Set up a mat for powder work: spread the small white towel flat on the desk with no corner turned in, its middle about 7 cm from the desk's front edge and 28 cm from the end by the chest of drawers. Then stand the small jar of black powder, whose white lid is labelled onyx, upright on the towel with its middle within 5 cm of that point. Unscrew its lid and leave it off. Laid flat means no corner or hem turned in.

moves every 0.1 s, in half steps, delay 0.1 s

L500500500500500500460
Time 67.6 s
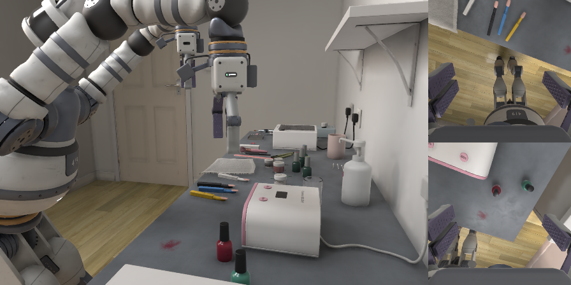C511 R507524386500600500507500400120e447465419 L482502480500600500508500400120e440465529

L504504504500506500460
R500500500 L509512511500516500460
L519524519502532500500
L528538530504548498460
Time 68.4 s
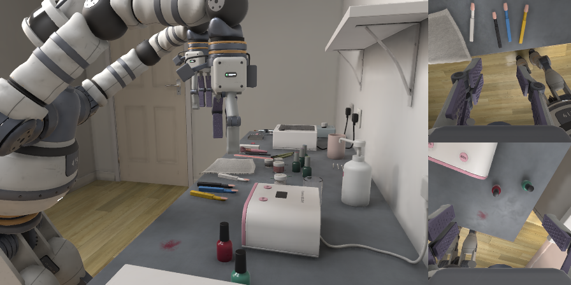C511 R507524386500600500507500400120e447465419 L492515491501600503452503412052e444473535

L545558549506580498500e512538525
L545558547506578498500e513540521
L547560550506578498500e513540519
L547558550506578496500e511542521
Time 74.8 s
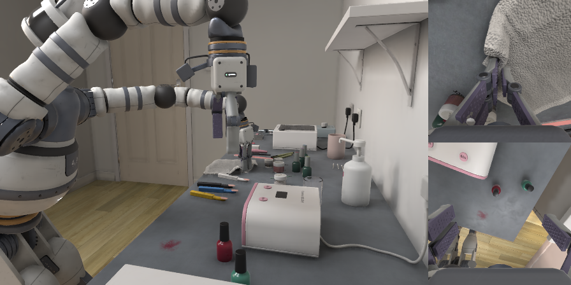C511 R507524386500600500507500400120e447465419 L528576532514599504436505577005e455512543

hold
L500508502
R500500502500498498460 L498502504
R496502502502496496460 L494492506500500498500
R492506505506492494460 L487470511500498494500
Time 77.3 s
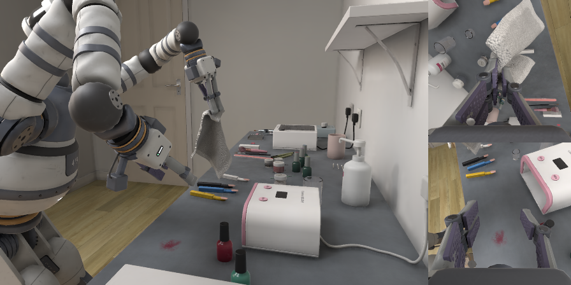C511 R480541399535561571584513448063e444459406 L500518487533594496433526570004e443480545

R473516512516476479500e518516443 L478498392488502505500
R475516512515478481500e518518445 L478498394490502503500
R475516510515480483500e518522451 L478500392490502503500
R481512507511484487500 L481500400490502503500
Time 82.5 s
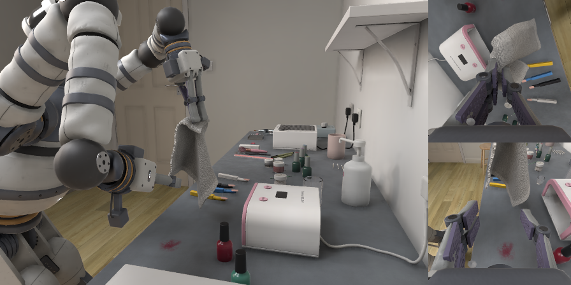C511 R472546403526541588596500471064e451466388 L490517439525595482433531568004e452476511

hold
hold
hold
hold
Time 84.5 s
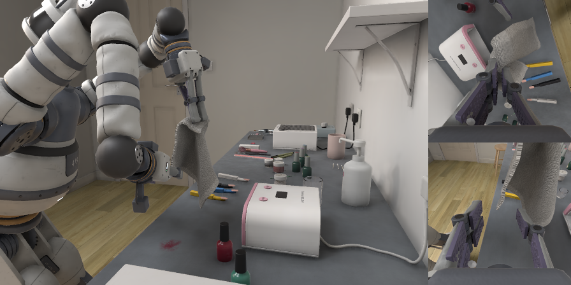C511 R472548423513541590599500486052e452466401 L490517439525595482433531568004e452476511

R504508558e497502538
R504506550
R503506538500500500500
R504504524
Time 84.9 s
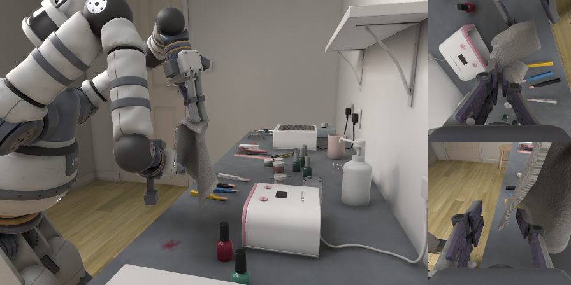C511 R473550436511541591599500488052e451466409 L490517439525595482433530568004e452476511

R503502512
hold
hold
R500500498500500500460
R500500498500500500460
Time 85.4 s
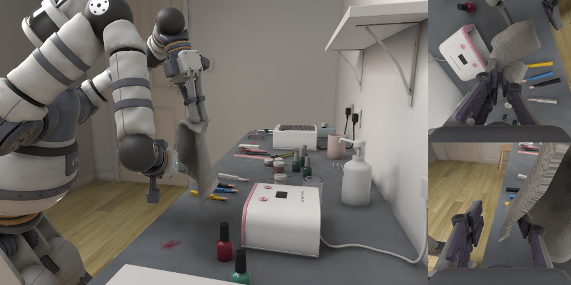C511 R473550438511541591599500488052e451466411 L490517439525595482433531568004e452476511

R500500500500500500460
hold
R500500500500500500460
R500500500500500500466
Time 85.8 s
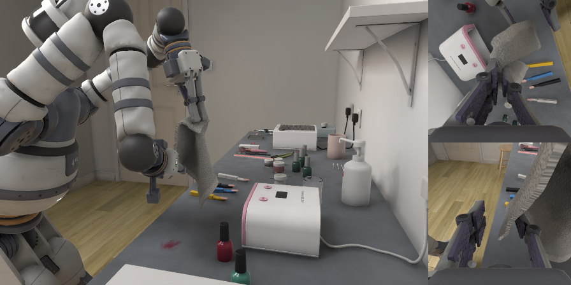C511 R473550438511541591599500488034e451466411 L490517439525595482433531568004e452476511

hold
hold
hold
hold
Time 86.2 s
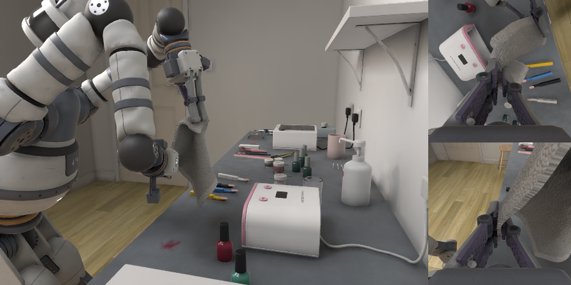C511 R473550438511541591599500488002e451466411 L490517439525595482433531568004e452476511

hold
hold
Re493486457
Re486476413
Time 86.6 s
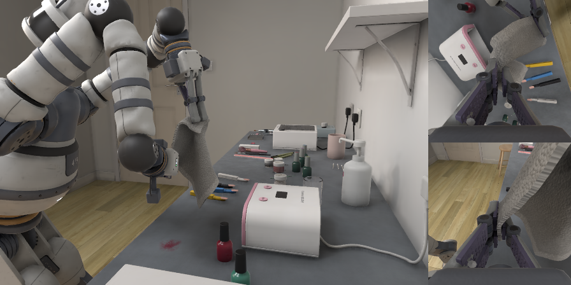C511 R473550438511541591599500488002e451466411 L490517439525595482433531568004e452476511

Re480478392
Re478488390
Re476500390
Re474510394
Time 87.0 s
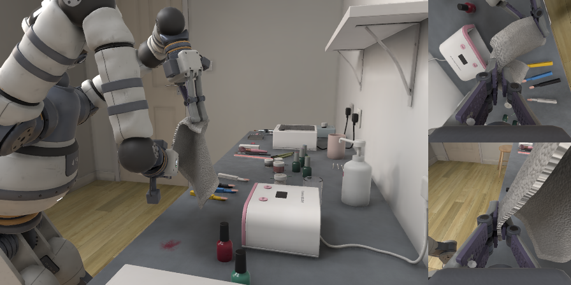C511 R473551438511540591599500488002e448463389 L490517439525595482433531568004e452476511

Re473522396
Re473530404
Re474538412
Re474544420
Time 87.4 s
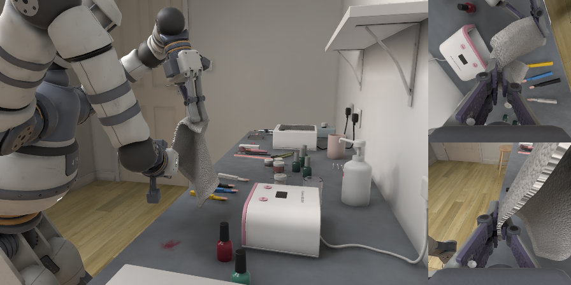C511 R473550438511540591599500488002e442467367 L490517439525595482433531568004e452476511

Re475548428
Re478548438
Re482546449
Re483546457
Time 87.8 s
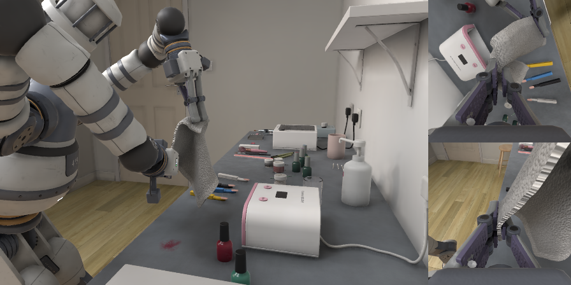C511 R473550438511541591599500488002e437477351 L490517439525595482433531568004e452476511

Re485544463
Re486542469
Re488540473
Re490538477
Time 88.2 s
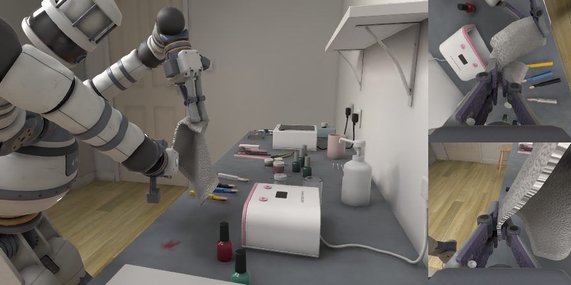C511 R473550438511541591599500488002e434487342 L490517439525595482433531568004e452476511

R498496496498500500500e487518485 L500500502500498500500
R497494488494500502500e486490497 L496506504500494502500
R495490482490502503500e480478499 L494504504498490502500
R496488478486502503500e473486492 L492506503498486504500
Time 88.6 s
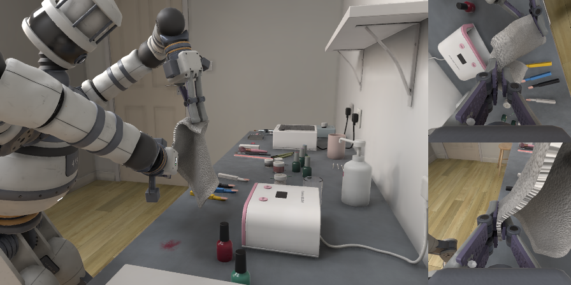C511 R473550437511542590599500488002e431491339 L489518439525595482432530566004e452476512

R487484481488498503500e468520478 L492508503498484506500
R490486475486500503500e461556463 L490510503500484506500
R497482458476504504500 L485512507499480508500
R496478442468508506500 L481518509497472510500
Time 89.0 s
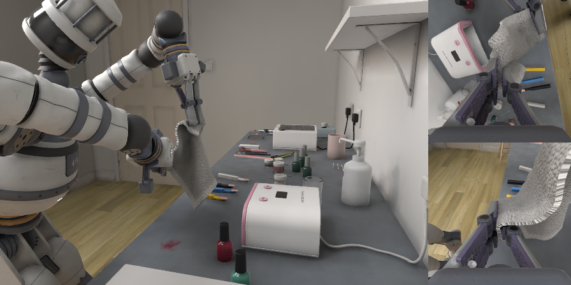C511 R471546432510551585599501487002e424495334 L488519440524596484424529558004e451476512

R493474435464508505500 L479520511497466512500
R491472437464508505500 L477520510497466512500
R488474447461506507500 L475524510495466512500
R483476459461506509500 L473526510495466510500
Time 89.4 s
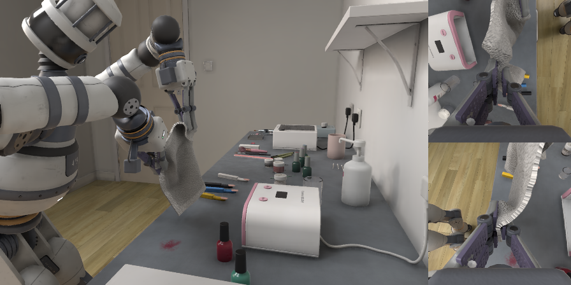C511 R470541419513571570598500481002e416504330 L483523442520597487411523539004e451475514

R480478472463506509500 L471528512495468508500
R477480484463508509500 L469530510495468508500e501504518
R475482492463508511500 L469534510493468508500
R474486496463506511500e536448529 L469536510494470506500
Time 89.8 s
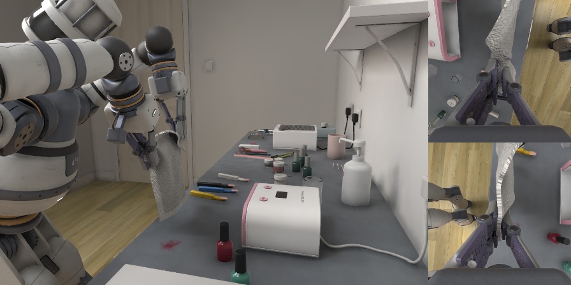C511 R466536412512587547597500476002e419497332 L477530444517598488403519515004e450475517

R470498500467504512500e538460529 L465542512494470506500
R468512502469504510500e536468529 L463548511496470506500
R466534504471502508500e538480527 L463560511496472506500
R466556504475502508500e544498525 L465572510496472506500
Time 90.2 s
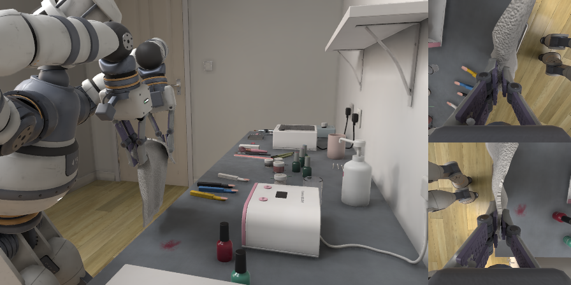C511 R460535411507597522596500472002e426487338 L469539447517598487402516491004e450475521

R482568503481500507500e547514519 L477576506496472506500
R502574498485500507500e547524517 L494576504496474504500
R529574490490500503500e537528513 L516570495496474504500
R551568484494500502500e527528508 L539560489496476504490
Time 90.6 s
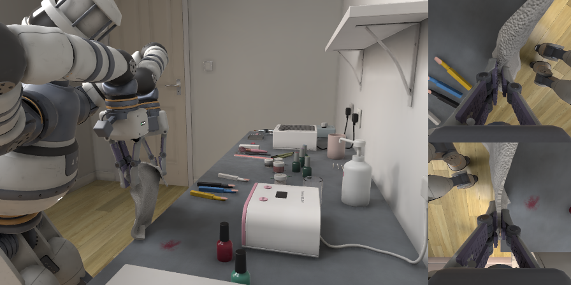C511 R457551412501600505596501471002e439490344 L465557448516598487406511469004e453479519

R568558479e520524505 L553548484498480502500
R578550476e516518505 L564538481498482500500
R580542476 L570528479496486498500
R580538476 L572524477496490496500
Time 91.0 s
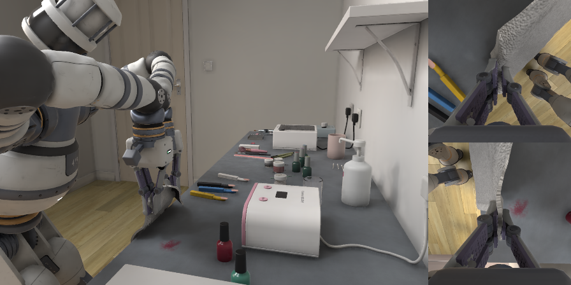C511 R470562408499600503596501472002e442494345 L475566445516598488411509456004e457485514

R578534476 L572522479498494494500
R570530477e512506507 L568518481498498494500e512534475
R558528480e517516511 L555518484498500494500e509530481
R543524485 L543518489e507524480
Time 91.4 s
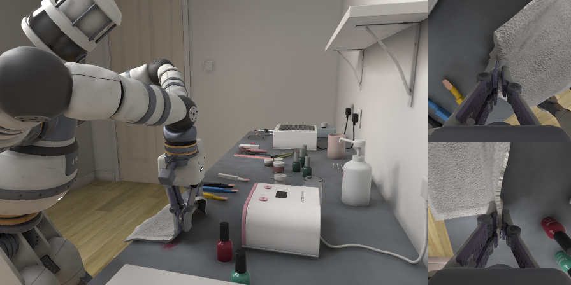C511 R486570403500600504596501472002e447496348 L489571440518597487413510452004e459492509

R529518490 L529510492e505518486
R517512493 L514506495
L506504498
hold
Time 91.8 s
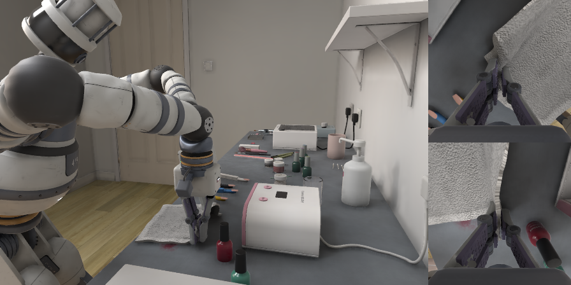C511 R492574401501600504596500472002e449499350 L496574438520597486413511452004e461496506

hold
R500500500
R500500500500502500540 L500500500500498500540
R502500498500502500540 L502500500500498500540
R504500498500500500540 L504500502500500500540
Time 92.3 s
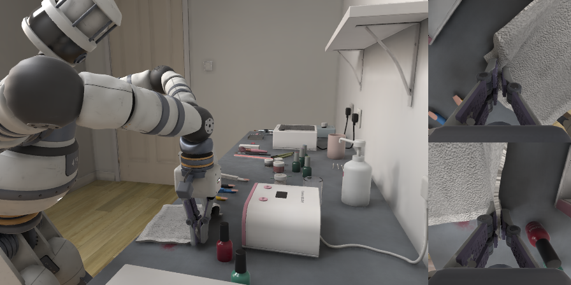C511 R492574401501600504596500471002e449499350 L496574438520597486413511452004e461496506

R508498499500500500540 L506500502500500500540
R510496497500500500525 L508500505500500500540
R510494495 L510498507502500500522
R512494497 L514496507
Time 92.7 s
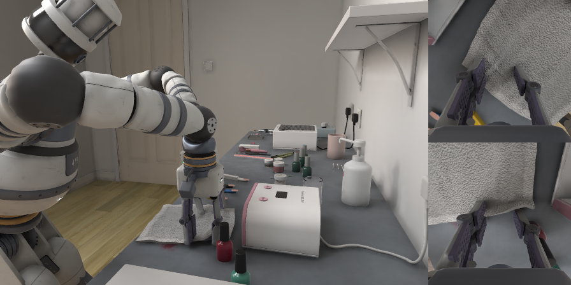C511 R494574400501600504596500471044e449499350 L497574439520597486413511452044e461497506

R514490497 L516492507500500498500
R512484495 L515490509
R508472495 L513478509
R504464496 L512466507
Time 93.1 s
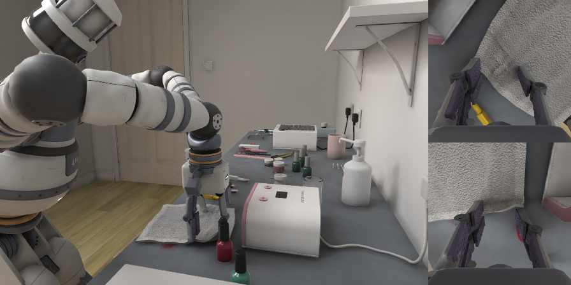C511 R497571400501600504596500471048e450498351 L500572441521597487413512452056e461496507

R502466498 L508466505
R500474500 L504474502
R500486500 L502486500
R502494500
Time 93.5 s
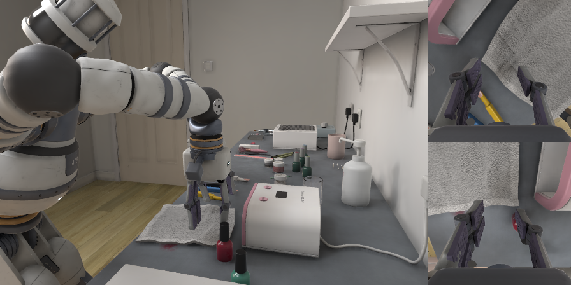C511 R497565399501600504596500471048e449495351 L502566442521597487413512452056e460493508

hold
R500500500
L500500502502498500486
R494498502500502500500e498506496 L496492506500496498500
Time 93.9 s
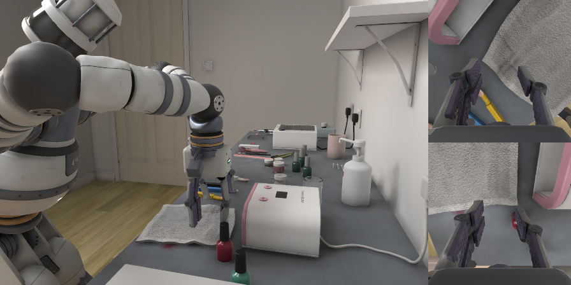C511 R497564399501600504596500471048e449495351 L502565442521597487413512452056e460493508

R488494503500504500500 L493484512498492498500
R480492503500510500500 L492474525496486496500
R476488504500518500500 L495466544494478494500e486470549
R478490502498526502500 L507468563493472491500
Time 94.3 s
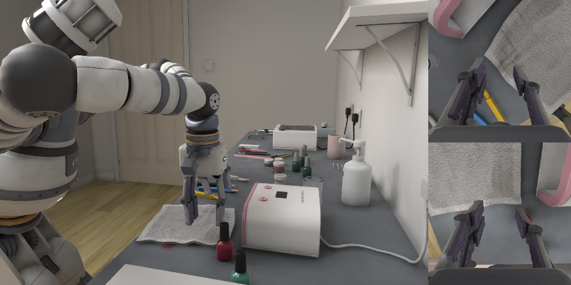C511 R495563399501600504595500467048e447495350 L501562445524596487417514447042e458489511

R482490501498532502500 L522476580491468491500
R482492499500536502500 L532486591491466491500
R482490499500536502500 L539492595493466491500e481496567
R484490497500536502500 L541494595493466491500e482502561
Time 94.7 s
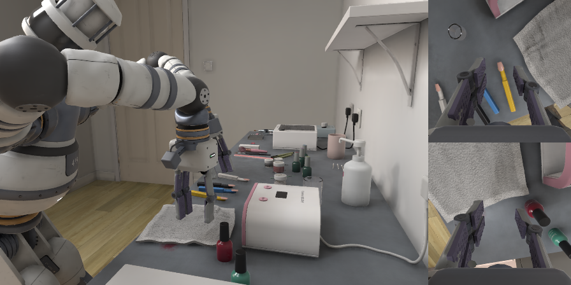C511 R490560400501600503585500447048e445493348 L505556461534593487432515428042e454484526

R486492497500536502500 L543496597493466489500e480502557
R484492499500536502500 L543494597493466489500e478504555
R484490499500534500500 L543494597493466489500
R484492497500534502500 L543496597493466489500
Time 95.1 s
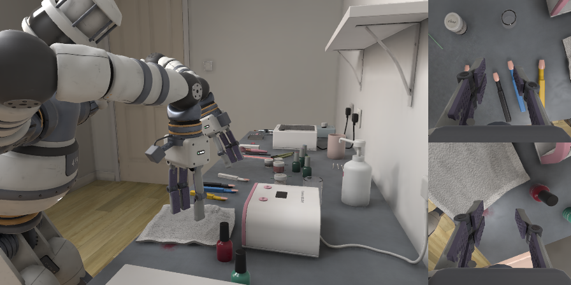C511 R487558399501600502567501425048e443492347 L514555482543590491454514412042e449484539

R484490499500536502500 L543492597493466489500
R484492499498536502500e494498496 L541494597493466489500e481512537
R484492499498536502500 L543494599493466487500e485518535
R486492499500536502500 L543496597493466489500
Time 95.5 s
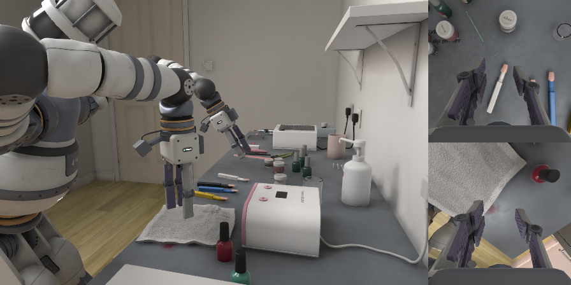C511 R483556399501600501544501410048e441491346 L523554504551586498479510403042e445486548

R486490497500536500500 L543494597493466489500
R484492497500536502500 L543496597493466489500
R484492499500536502500 L541498591493468489500
R484492499500534502500 L540510581495472490500
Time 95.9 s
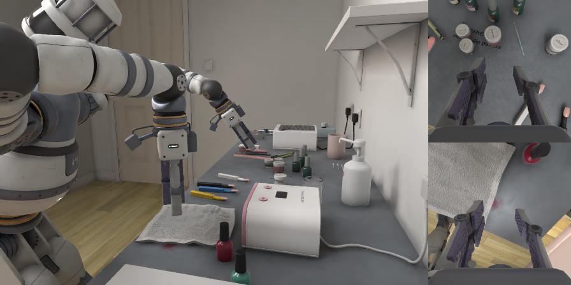C511 R480554398501600501518501402048e439490345 L533553525557582506505504400042e442489554

R484490499500534502500 L537522567497478492500e510530505
R486490499498534502500 L534532551498488496500
R486494499498530502500 L530540532500496498500
R490496497500522500500e494502496 L521534518500498498500
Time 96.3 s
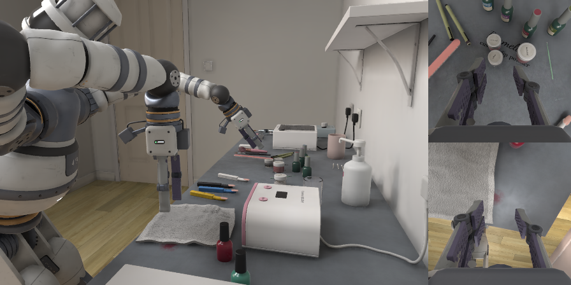C511 R477552398500600500491500400048e437488344 L541557541560579512521500402042e444495554

R494496498500514500500e496504496 L514524507
R496498500 L508514503
hold
L500500498
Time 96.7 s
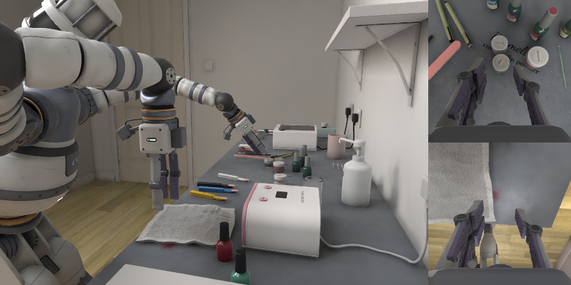C511 R475552398500600500480500402048e436488343 L544563544560579513522500402042e447499553

hold
hold
hold
L504504500
L508510501
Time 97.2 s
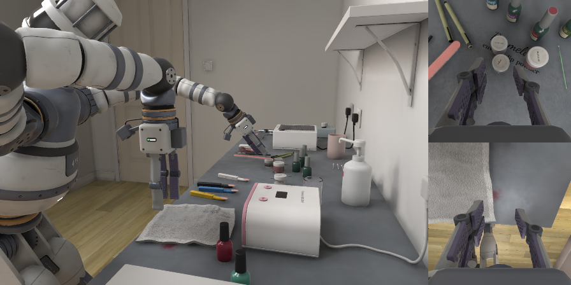C511 R475552398500600500480500402048e436488343 L544563543560579513521500402042e447500553

L516518501
L522522502
L524526502
L520526501
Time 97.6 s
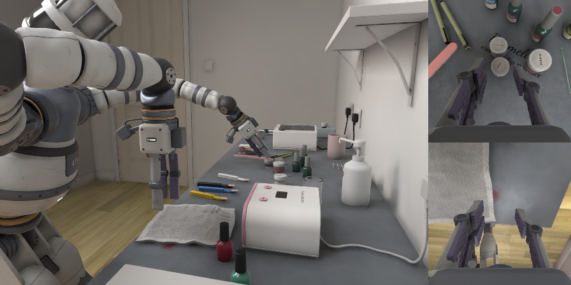C511 R475552398500600500480500402048e436488343 L547566544560579513521500402042e449502550

L518526503
L514522503
L510516503
L508508503
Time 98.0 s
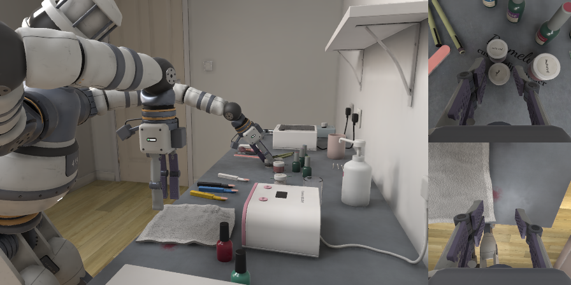C511 R475552398500600500480500402048e436488343 L551572544560579513521500402042e453507547

L504504502
hold
hold
L500500500500500500460
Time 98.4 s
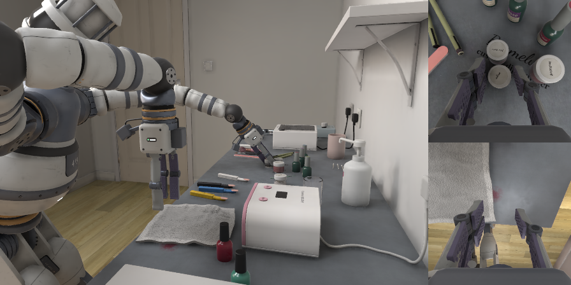C511 R475552398500600500480500402048e436488343 L552573544560579513521500402042e453509546

L500500500500500500460
L500500500500500500460
hold
hold
L500500500500500500490
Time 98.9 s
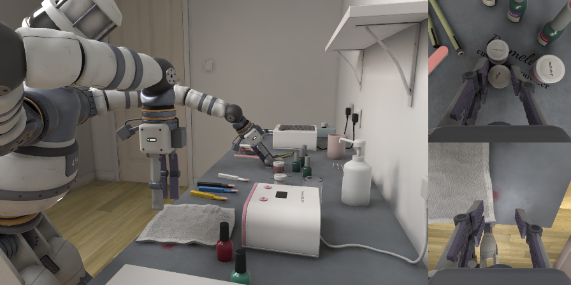C511 R475552398500600500480500402048e436488343 L552573544560579513521500402033e453509546

L500500500500500500490
L500500500500500500490
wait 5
R500500500500520500500 L498490500
R500500500500542500500 L498480498
R500500500500554500500e502510496 L496464498
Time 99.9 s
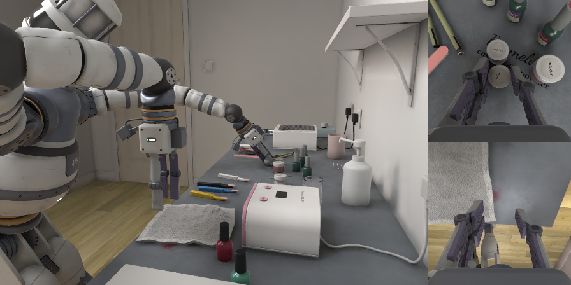C511 R475552398500600500474500403048e436488343 L552572544560579513521500402032e453508546

R500500500500560500500 L494450498
R500500500500566500500e500506496 L487444485500504500500
R500500500500570500500 L480450472500510500500
R500500500500570500500 L469466452500518500500e476472524
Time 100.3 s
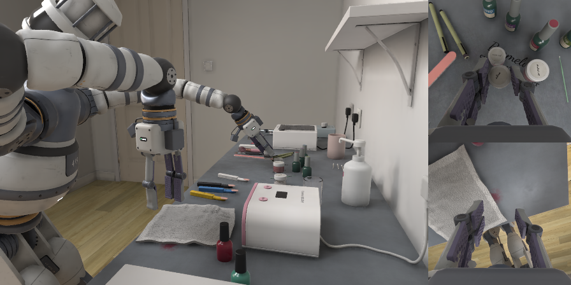C511 R475552398500600500435500424048e436489343 L551563543561579512520500402032e451502548

R500500500500568500500 L459482431500524502500e474478526
R500498500500568500500e500508496 L452492416500530502500
R500500500500562500500 L448500410500532502500
R500500500500554498500 L447500408498534500500
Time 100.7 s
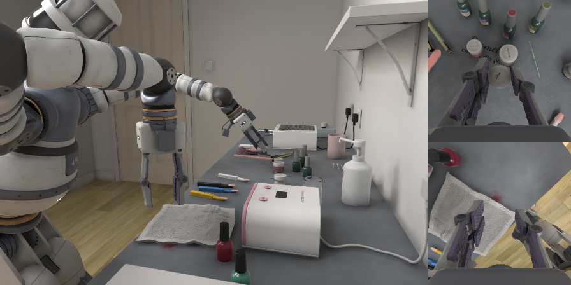C511 R475552398499600500406499467048e436489343 L542558529562579503504501400032e446496553

R500500500500548500500 L445502406498534502500
R500500500500528500500 L445500406498534502500
L445500404500534502500e498494500
Re500508496 L445502404500534502500
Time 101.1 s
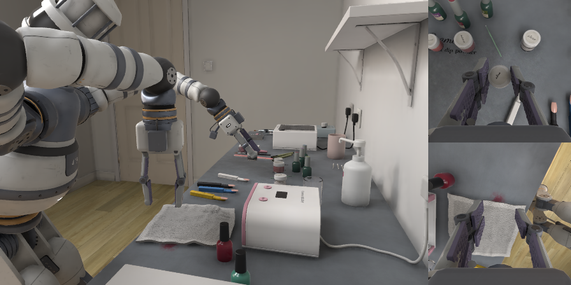C511 R475552398500600500400500500048e436488343 L531557510561578488480500402032e443492554

L447502406498534502500
L445502406498534502500
L445498404500536500500
L445500406500534500500
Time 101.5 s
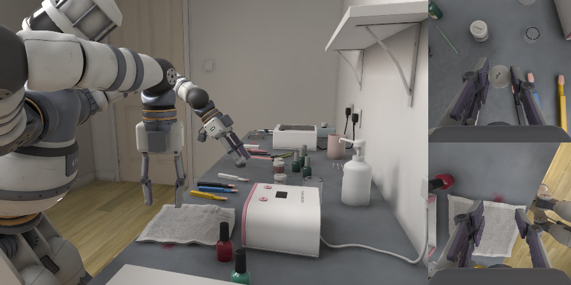C511 R475552398500600500400500500048e436489343 L517557487555579472454501411032e444490551

L445502406498534502500
L445502406498534502500e518496471
L445500408500534500500e520500469
L445500408500534500500e523502462
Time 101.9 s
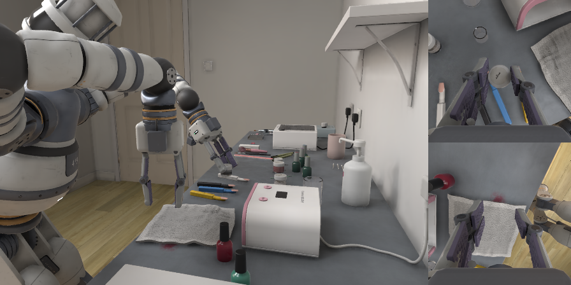C511 R475552398500600500400500500048e436489343 L507557469547579460435500424032e447489547

L445500408498532500500
L445502408498532502500
L446496410498532500500
L448506414500530500500
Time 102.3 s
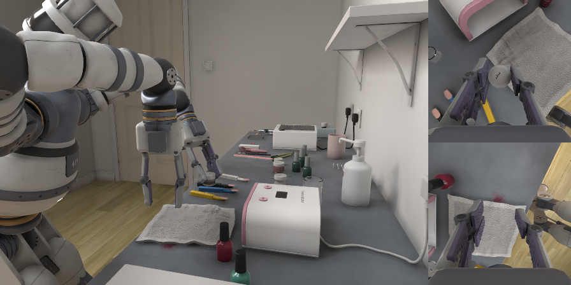C511 R475552398500600500400500500048e436489343 L495557449536579450419500441032e452488537

L454516422500526500500e524516450
L462530437498518502500
L471540452498510500500
L480546468498506500500
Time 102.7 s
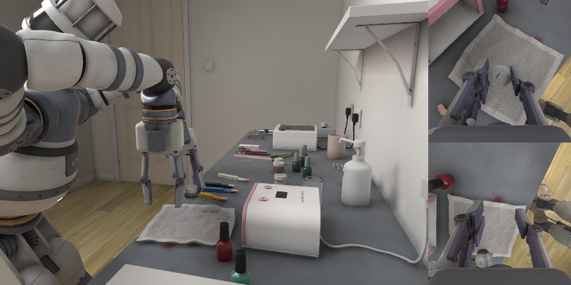C511 R475552398500600500400500500048e436489343 L484562431525579444409500459032e458492523

L487544479
L495536490500500500500
L498526498
L500516500
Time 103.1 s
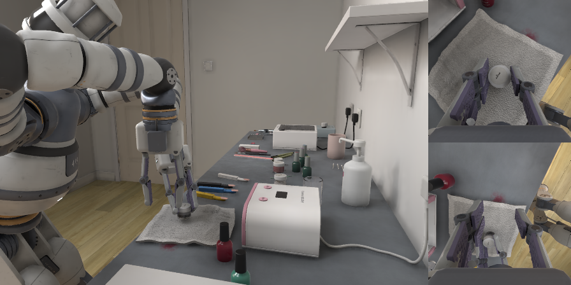C511 R475552398500600500400500500048e436489343 L482570427524579443408500460032e460496520

L500508500
hold
hold
hold
L500500500500500500518
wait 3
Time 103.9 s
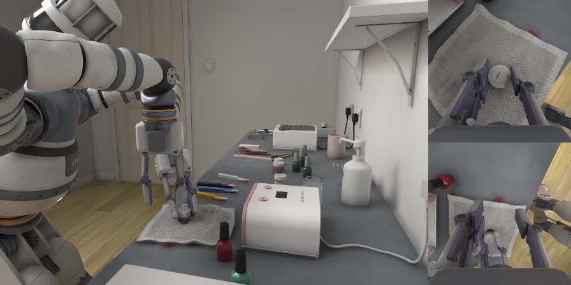C511 R475552398500600500400500500048e436489343 L481572427525579444408500460032e460497520

hold
hold
hold
hold
